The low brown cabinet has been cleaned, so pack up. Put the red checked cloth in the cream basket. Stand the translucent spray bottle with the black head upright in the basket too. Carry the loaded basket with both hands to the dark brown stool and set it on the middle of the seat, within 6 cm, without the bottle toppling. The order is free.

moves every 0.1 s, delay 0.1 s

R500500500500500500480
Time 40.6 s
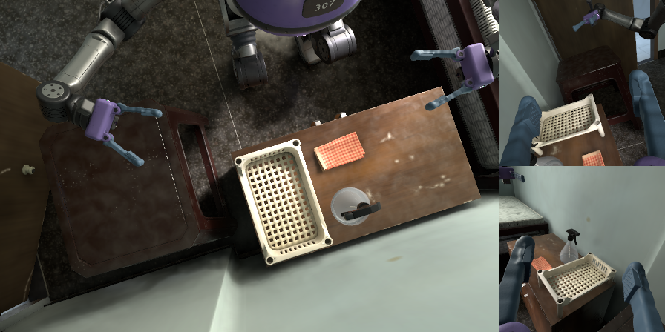C586 R447700279593507464463515408100e416736365 L592692309404513477477506597100e663728387

R506502500498499502500 L501504501500499500500
R514504501494499504500 L504510502501497499500
R526508502489497508500 L508518504502493499500
R537512504485495513500 L510526505502491499500
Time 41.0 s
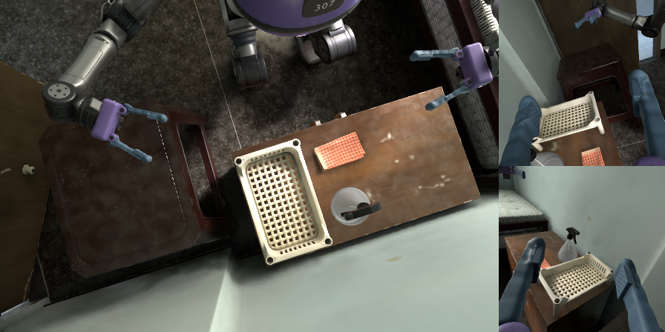C586 R451702279593509465464507407080e417737365 L593695310405514474474505596100e664729389

R545514504480492516500 L513532506502489498500
R549516504476490517500 L514535507503488497500
R550518505474487518500 L514536507503487497500
R550518505473485518500 L514537507503487498500
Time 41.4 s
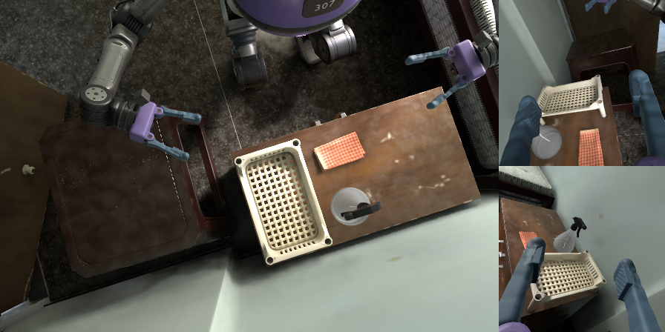C586 R472708281594522472479470407080e421740363 L599709313411519458458502591100e667732404

R549518505471482518500 L515537508503488498500
R549519505469480518500 L515537508503488497500
R546519505468478517500 L515537507503487497500
R543519504468476516500 L515537507503487498500
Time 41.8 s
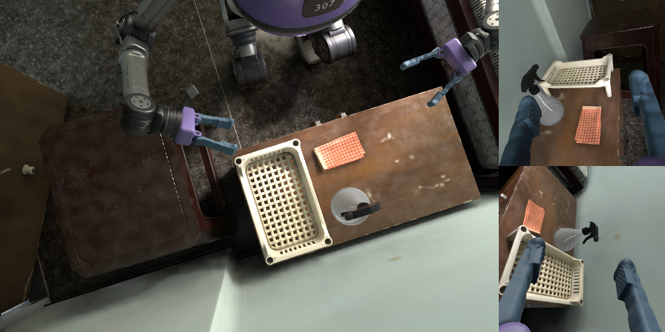C586 R494717283591538485517431430080e424741356 L605726316422524443441500581100e668732421

R540519504469475515500 L515536507503487498500
R538518504469474514500 L515536508503487497500
R536517503469474513500 L515536508503488497500
R534517503470473511500e519499474 L514534507502488498500
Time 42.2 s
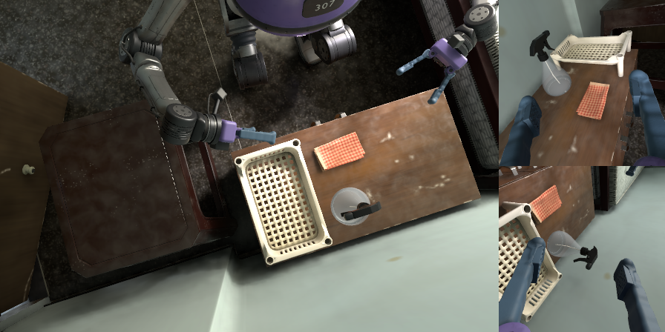C586 R512724285585553498552416483080e428739344 L612742320436529429426500567100e668730435

R532518503470471511500e521499475 L512530506502489498500
R531517503470471510500e521497476 L510525506502492498500
R529516502471471509500e520496478 L508518504502494498500
R528517502472470509500e521496479 L505512503501496499500
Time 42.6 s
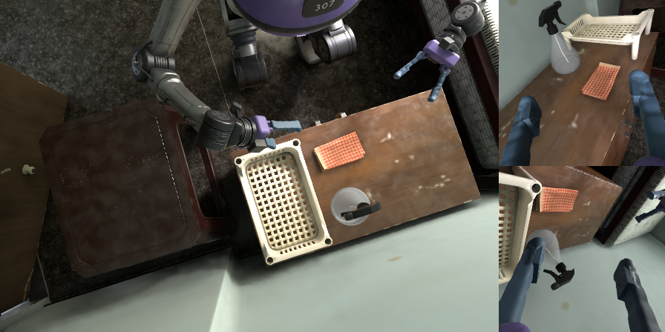C586 R526732286574567505558432544080e437738333 L617754322447533422417500556100e666729442

R526517502472469509500 L503507502501498500500
R525516502473469508500 L501503500501499500500
R525516502474468508500
R524516501474467508500 L500500500
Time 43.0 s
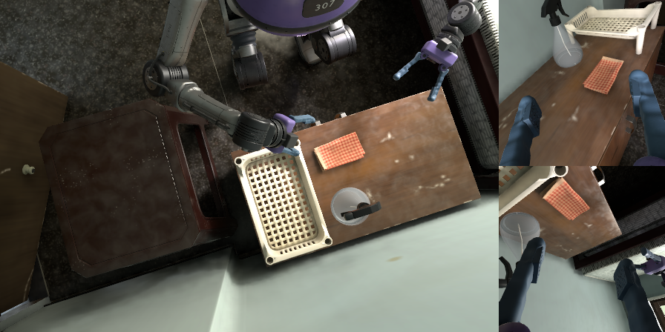C586 R538740287561579507532467589080e446736324 L618757323450534421415500553100e666729444

R523516501474467508500
R522516502475467508500
R521517501475467508500
R521517501476466508500
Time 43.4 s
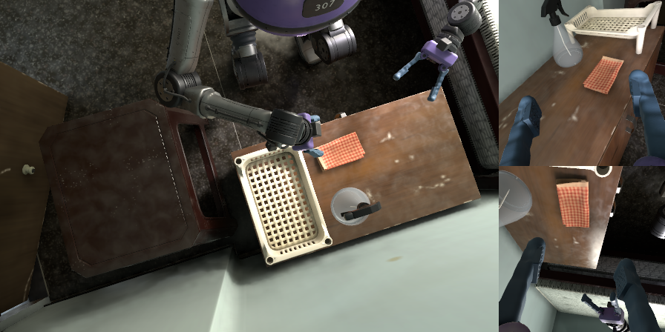C586 R548747287547588503484506598080e455733317 L618757323450534421415500553100e666729444

R520517501477466508500
R520517500477466509500
R519517500477466510500
R518517500477466510500
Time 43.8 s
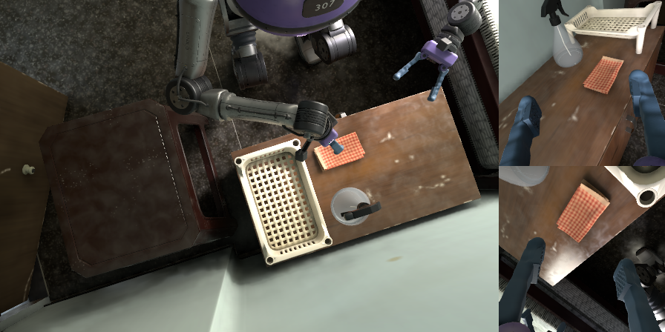C586 R557755288536593492435531569080e463729313 L618757323450534421415500553100e666728444

R518518500478465511500
R517519500478466512500
R517519500478466512500
R516519500479466513500
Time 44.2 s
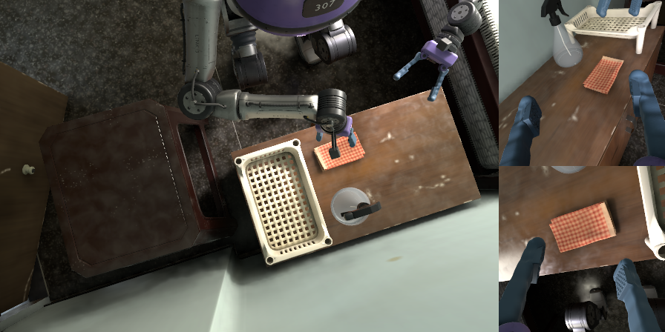C586 R565763288527593477406531514080e470726309 L618757323450534421415500553100e666728444

R516520500480467514500
R515521500480468514500
R513521500484475511500
R512521500490485507500
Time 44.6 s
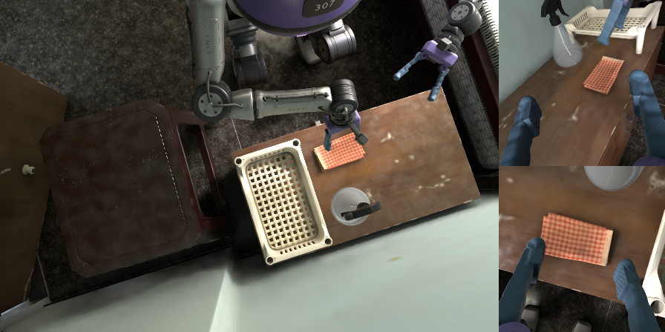C586 R572772287523589461408507461080e478722307 L618757323450534421415500553100e666728444

R510520501495493503500
R507515501
R503509501
hold
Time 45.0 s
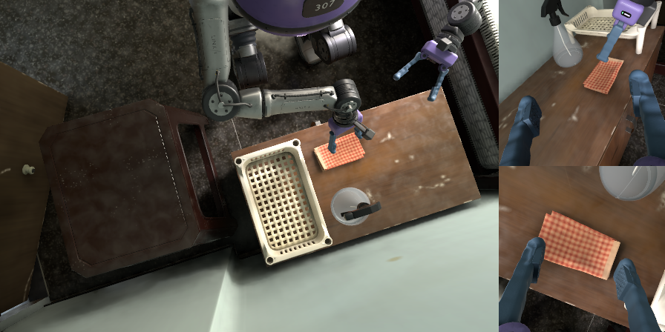C586 R576780288523587457412500452080e483724308 L618757323450534421416500553100e666728444

hold
R500501499
R501508498
R502516497
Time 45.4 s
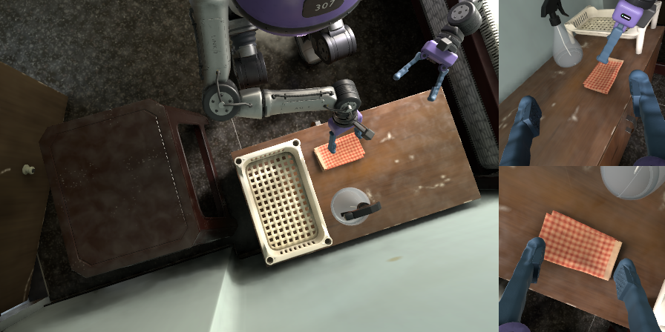C586 R576781287524587457412500452080e483724308 L618757323450534421416500553100e666729444

R503527495
R503535493500499500500
R503536493
R503532494
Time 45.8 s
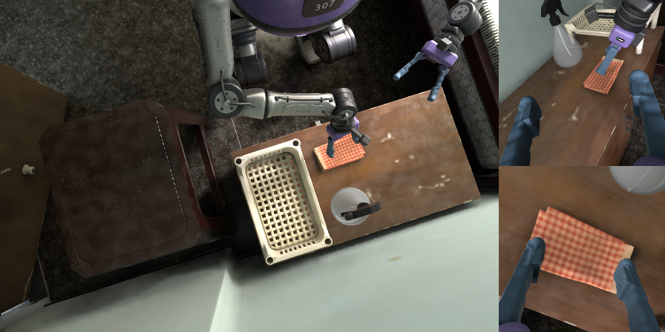C586 R577794285523588458413500451080e485728310 L618757323450534421415500553100e666729444

R503523496
R501515498
R500507499
hold
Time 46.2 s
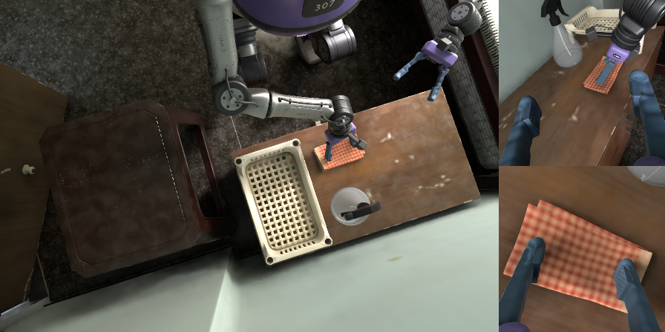C586 R578803283524587458413500451080e488732313 L618757323450534421416500553100e666728444

hold
R500500500
R500501499
R501502499
R501502499
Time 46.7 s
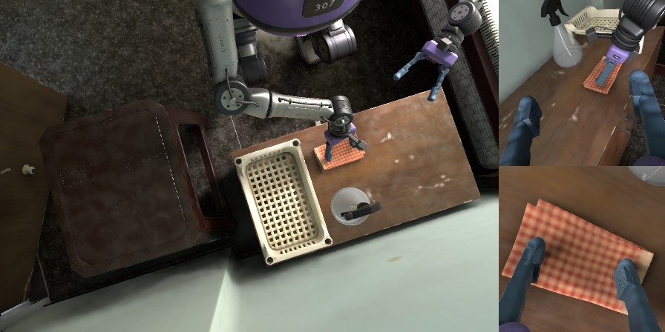C586 R578803283524587458413500451080e488732313 L618757323450534421416500553100e666729444

R501503499
R501503498
R500503499
hold
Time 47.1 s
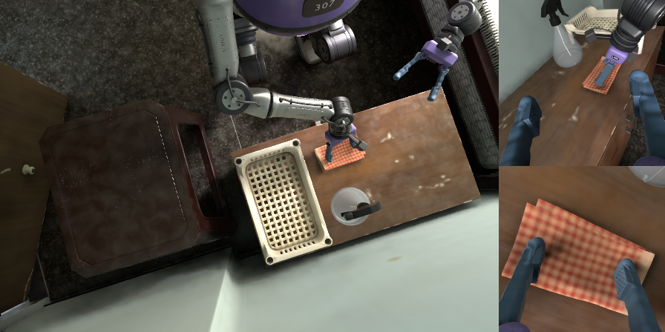C586 R578804283524587458413500451080e489732314 L618757323450534421416500553100e666728444

R499504499
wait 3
R499503499500500500490
R499504499500500500490
R500504499500500500490
R499504500500500501490
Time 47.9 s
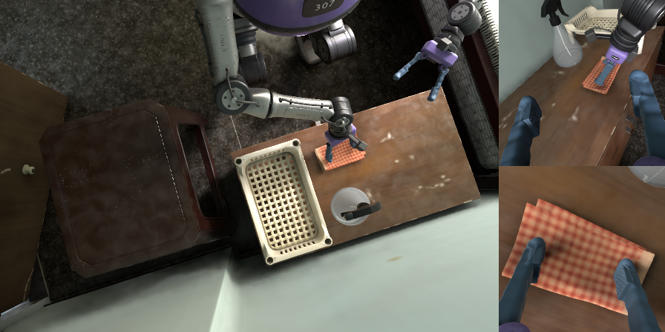C586 R578804282524587457413500451075e489732314 L618757323450534421416500553100e666729444

R499504500500500501490
R499505500500501500490
R498505499501501500490
R498505500501500501490
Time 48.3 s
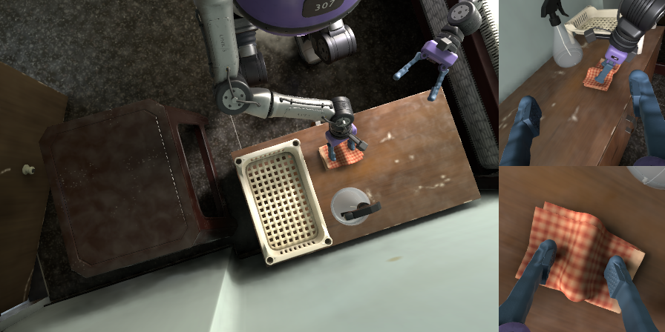C586 R579804282524587457413500451056e489732314 L618757323450534421416500553100e666729444

R498505500500500501490
R499505500500500500490
R499505500500500500490
R498505500500500501490
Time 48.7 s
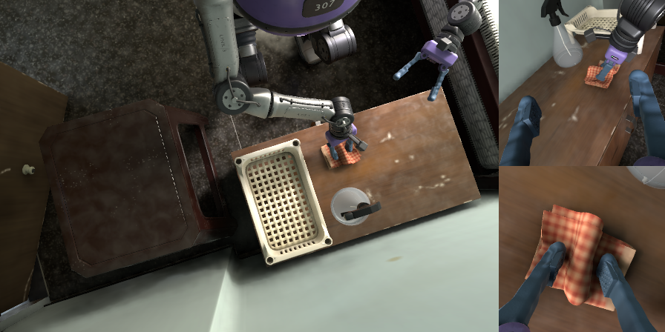C586 R579804282524587457413500451037e489732314 L618757323450534421416500553100e666729444

R498505500501500501490
R498505500501500500490
R498504500500500500490
R499504500500500501491
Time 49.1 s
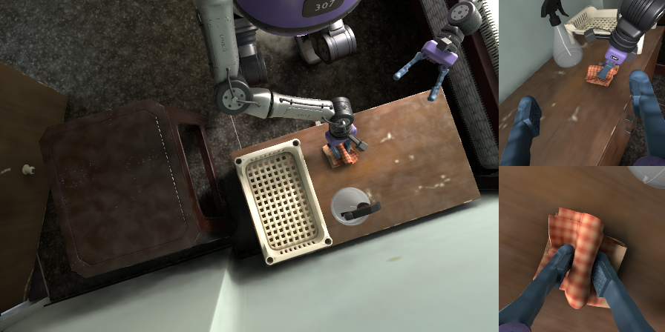C586 R579804282524587458413500451017e489732314 L618757323450534421416500553100e666729444

R499504500500501501494
R498504499500501500495
hold
hold
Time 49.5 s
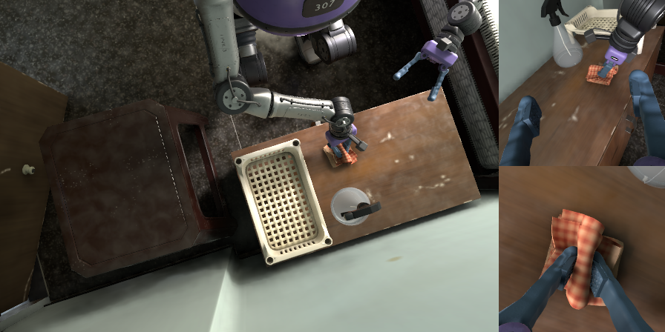C586 R579804282524587457413500451007e489732314 L618757323450534421416500554100e666729444

hold
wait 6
R499494500
R498486499
R498473498
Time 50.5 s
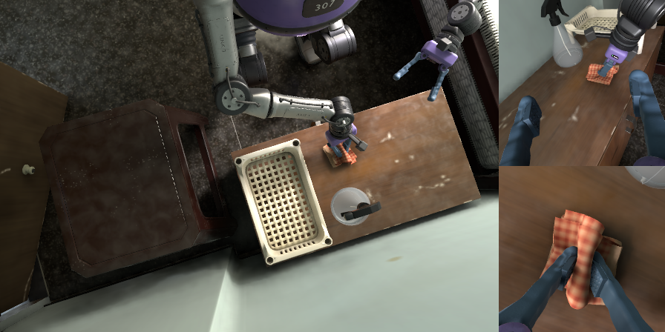C586 R579802282524587457413500452007e489732313 L618757323450534421416500553100e666729444

R498462499
R497454499501501501500
R496451498
R492451497500501500500
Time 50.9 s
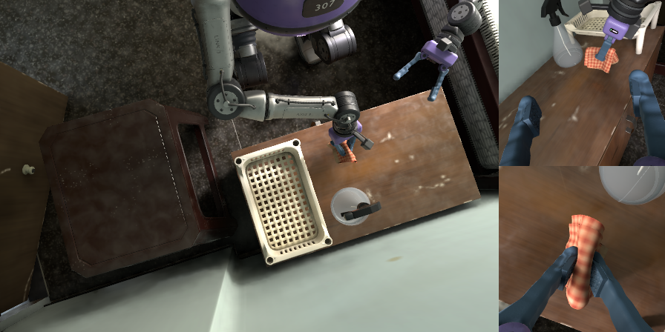C586 R577785282523588457412500452007e486726309 L618757323450534421416500554100e666729444

R485454495500501500500
R473463491
R462473488500501501500
R456485487
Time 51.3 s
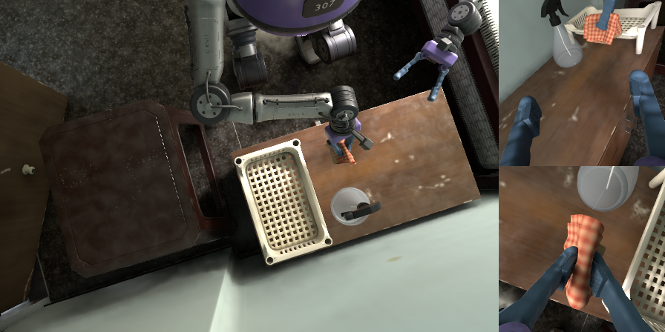C586 R568766279523587457412500453007e477718304 L618757323450534421416500554100e666729444

R453494486501501500500
R451499485501502500500
R451501485
R451502486
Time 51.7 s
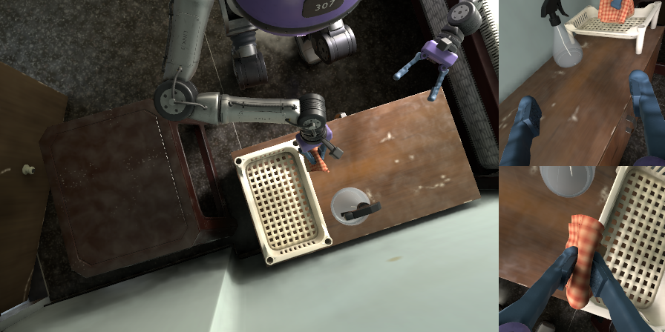C586 R547764273522588457411500455007e458713305 L618757323450534421416500554100e666729444

R452504486500501501500
R457514488
R463525489
R474535492
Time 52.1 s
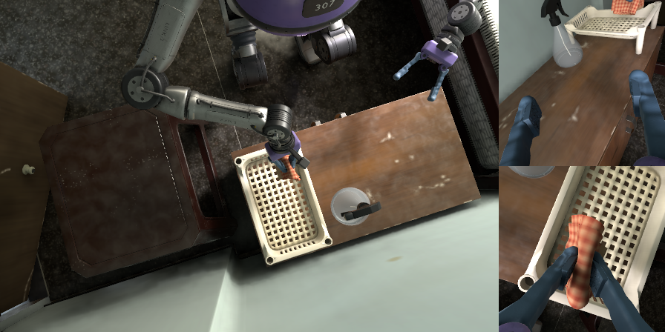C586 R527768267520588457410499456007e440710311 L618757323450534421416500554100e666729444

R486540496
R494537499
R497530500
R499520500
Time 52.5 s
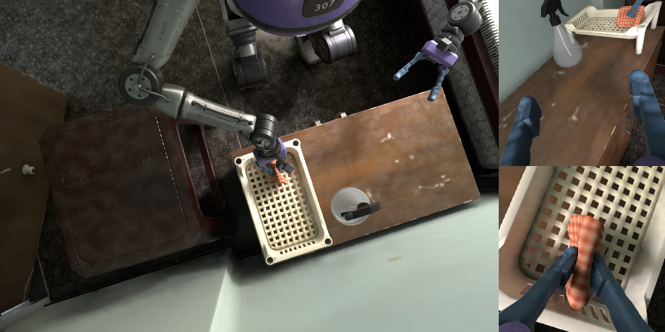C586 R521784265520588457410499456007e437715315 L618757323450534421416500554100e666729444

R500512501
R500506501
R500502500
hold
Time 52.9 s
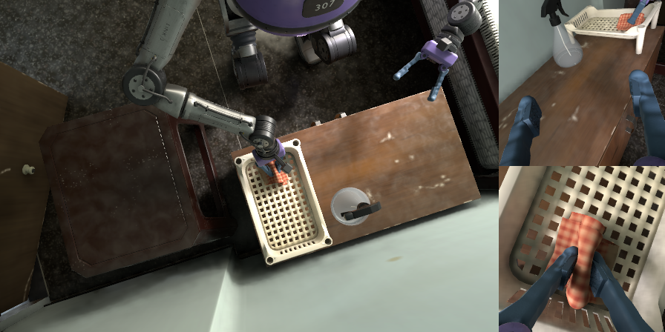C586 R521789265520588457410499456007e438717316 L618757323450534421416500553100e666728444

hold
hold
hold
hold
R500500500500500500537
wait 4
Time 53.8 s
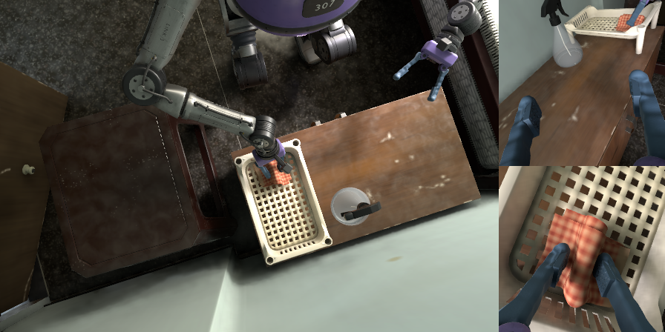C586 R521789265520588457410499456042e438717316 L618757323450534421416500553100e666729444

hold
hold
hold
R499492502
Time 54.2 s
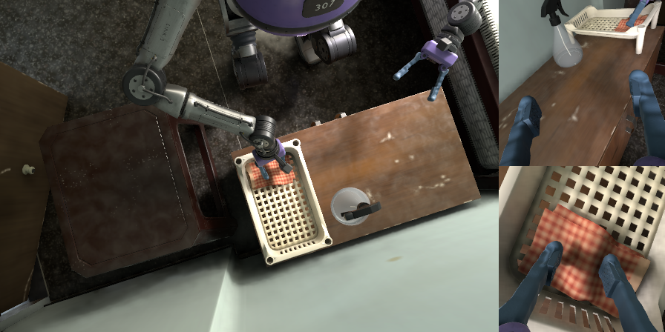C586 R521789265520588457410499456044e438717316 L618757323450534421416500553100e666729444

R498483504
R498472505
R501465507500501499500
R512462505498502499500
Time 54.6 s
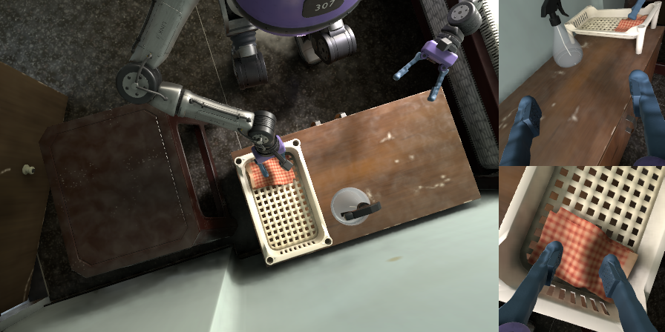C586 R520780267520588456410499456044e435714316 L618757323450534421416500554100e666729444

R525464501496502499500
R537473496494503498500
R544482493493504497500
R547489491492505498500
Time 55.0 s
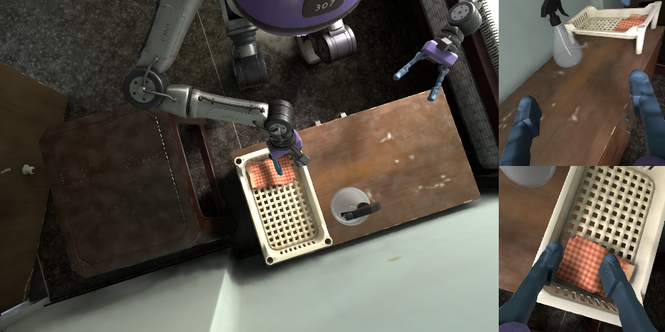C586 R533766267521584450408499460044e441712312 L618757323450534421416500553100e666729444

R548491490492504498500
R548491490492504497500
R548491490492504497500
R548492490492504497500
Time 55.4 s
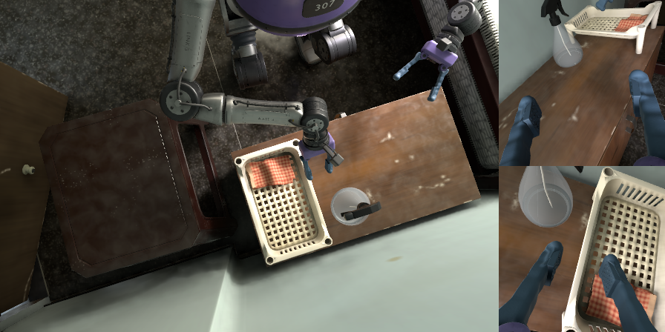C586 R554762263520576439406498467044e460717306 L618757323450534421415500553100e666728444

R547492489492504497500
R544493487492504497500
R539495486492504497500
R529499483493503498500
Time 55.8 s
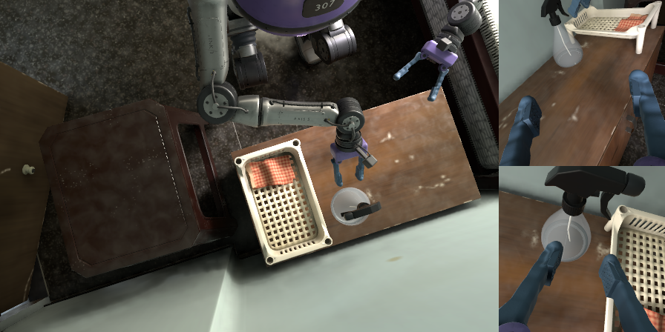C586 R574758257519568429404499473044e482718304 L618757323450534421415500553100e666728444

R518503482495502498500
R509504485497501498500
R504503489498501499500
R501502494
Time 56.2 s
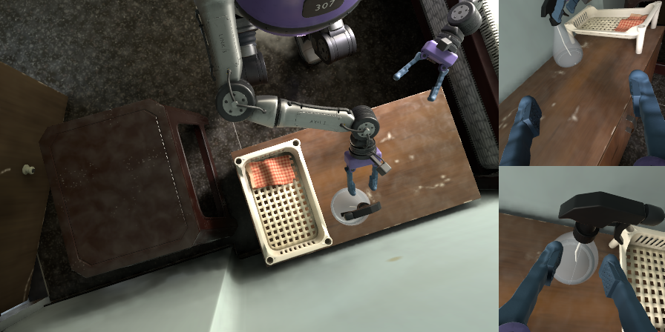C586 R582759251518563424403499476044e493718306 L618757323450534421415500553100e666728444

R500501498
hold
hold
R501505493
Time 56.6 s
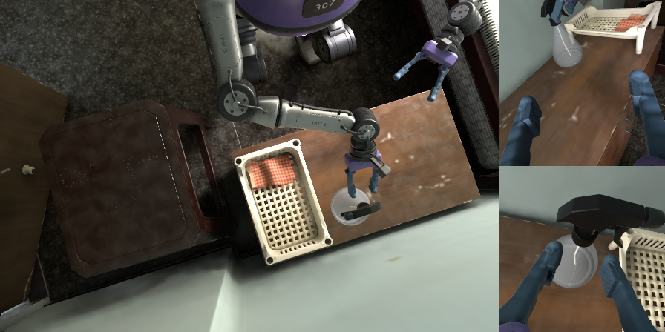C586 R582760250518562424403499477044e493718306 L618757323450534421416500553100e666729444

R503510485
R504515477
R505517473
R505516475
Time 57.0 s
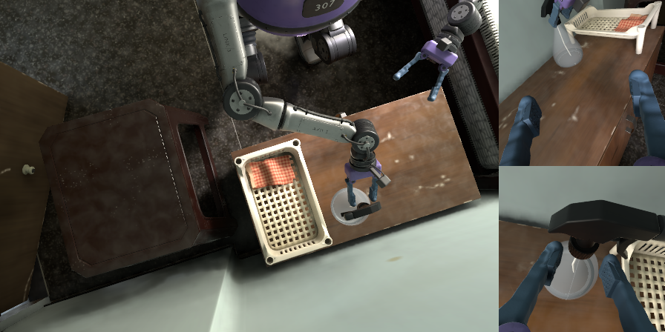C586 R583765242518562424403499477044e497719307 L618757323450534421415500553100e666729444

R504513479
R502509484
R501506490
R501502496
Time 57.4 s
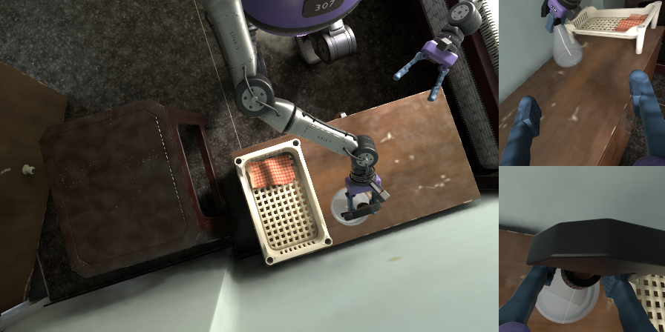C586 R584770233518563424403499477044e504718309 L618757323450534421415500553100e666728444

hold
hold
hold
R500500499499500500460
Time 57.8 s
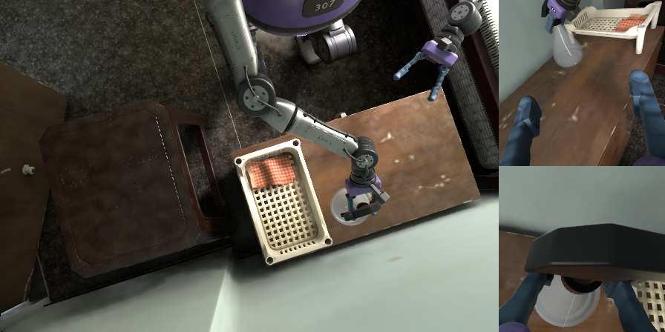C586 R585770233518562424403499477044e505718309 L618757323450534421416500553100e666728444

R500500499500500500460
R500501500500500500460
hold
R500500501500500500470
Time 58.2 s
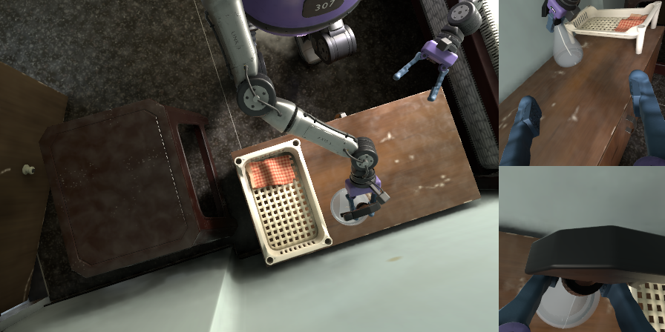C586 R585770233518562424403499477026e505718309 L618757323450534421416500553100e666729444

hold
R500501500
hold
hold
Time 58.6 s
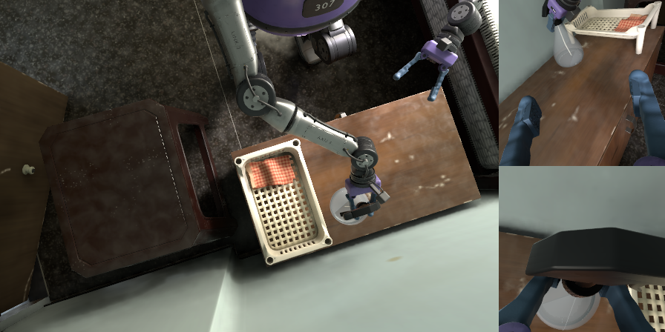C586 R585770233518562423403499477025e505718309 L618757323450534421416500553100e666729444

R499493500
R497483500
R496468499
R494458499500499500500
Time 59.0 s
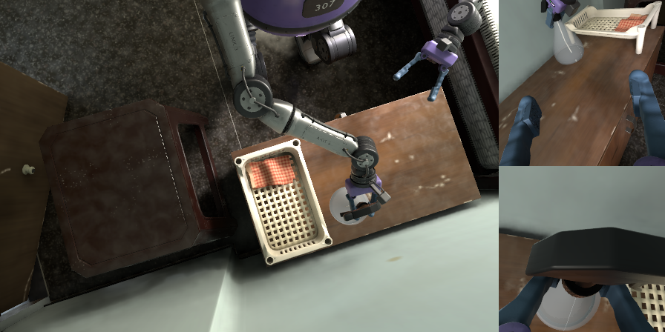C586 R584765233518562424403499477027e503717308 L618757323450534421416500554100e666729444

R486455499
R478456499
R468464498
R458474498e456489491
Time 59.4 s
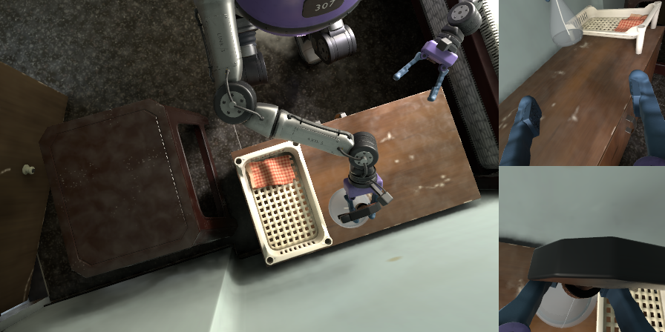C586 R577746232519562424403500476027e493711303 L618757323450534421416500554100e666729444

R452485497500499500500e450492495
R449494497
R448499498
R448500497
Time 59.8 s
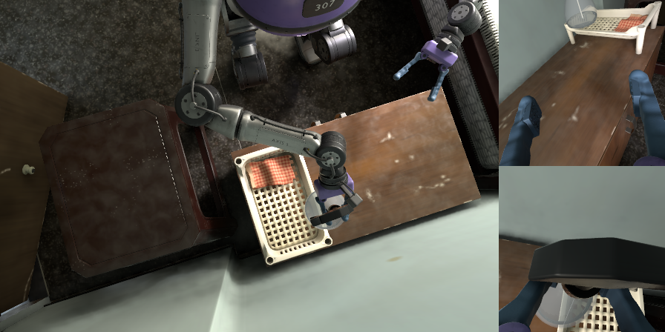C586 R555741232520562424403499475027e472708300 L618757323450534421416500554100e666728444

R450503497
R454510498
R467520499
R481527499
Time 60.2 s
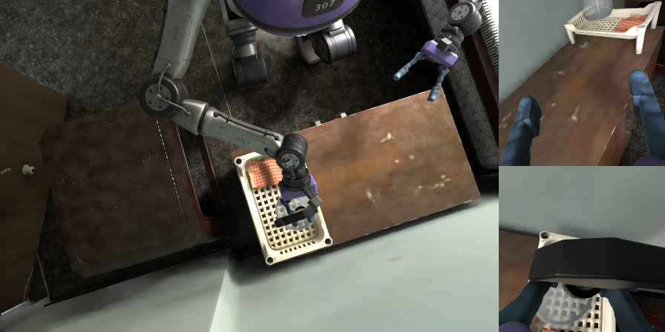C586 R534744230520562424403500475026e452708305 L618757323450534421416500554100e666728444

R491528500
R496523500
R500516501
R500511501
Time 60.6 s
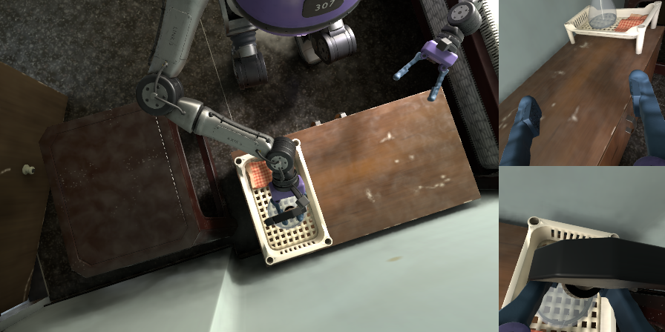C586 R531755230519562424403499475026e449712307 L618757323450534421416500554100e666728444

R500505500
hold
hold
hold
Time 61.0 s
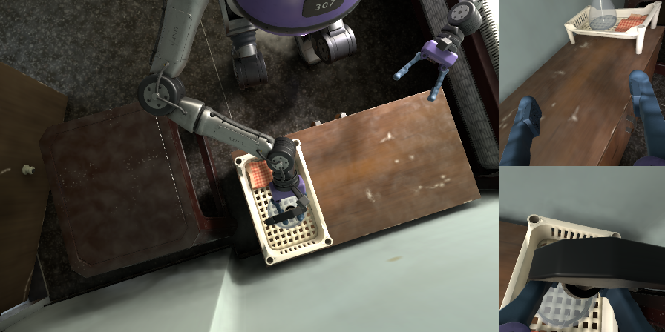C586 R531756230519562424403499475026e449713308 L618757323450534421416500553100e666728444

R500500500500500500500
hold
hold
hold
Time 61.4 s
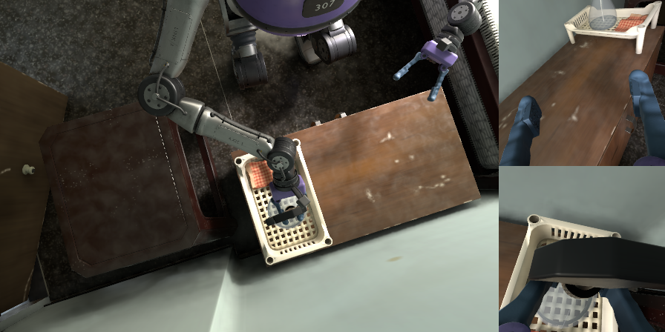C586 R531756230519562424403499475026e449712308 L618757323450534421416500553100e666729444

hold
hold
hold
hold
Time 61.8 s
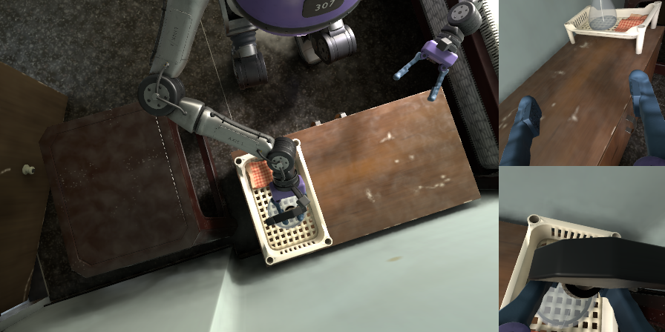C586 R531756230519562424403499475026e449712308 L618757323450534421416500553100e666728444

R500500500500500500518
hold
hold
hold
